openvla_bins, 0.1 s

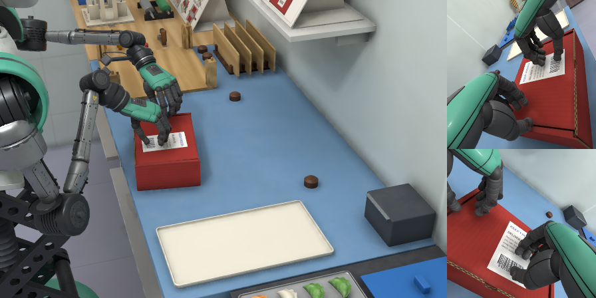R -182 -28 1705, 14 82 55, 98 -20 6, 19, tips 15 30 124, 21 64 125, 4 64 125, -12 65 121, -27 67 109. L -168 -97 1810, 17 92 37, -60 -20 77, 20, tips 15 -29 125, 21 -64 125, 4 -64 125, -13 -64 122, -27 -67 109. Base. Camera 975, -1 -85 -53

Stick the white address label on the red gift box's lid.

128 128 128 128 128 128 61 128 128 128 128 128 128 128 128 128 128 128 128 128 128 128 128 128 128 128 128 128 59 128 128 128 128 128 128 128 128 128 128 128 128 128 128 128 128 128 128
